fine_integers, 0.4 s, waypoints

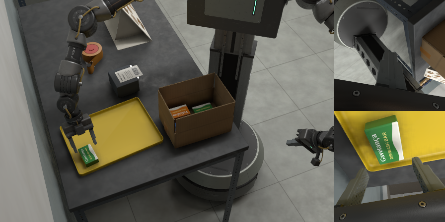R 604 -470 91, 26 27 -93, -71 70 1, 72. L 367 319 83, -27 -64 -72, 7 -76 65, 0. Base. Camera 1387 127 1397, -61 -19 -77, -28 96 -2
60412,-47023,9066,-10679,25685,2153,7156,36750,31877,8285,24098,-410,-3567,0,0,0,0

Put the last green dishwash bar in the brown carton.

60510,-46981,2703,-10795,25612,2141,7156,36729,31901,8284,24091,-412,-3566,0,1,-2,0
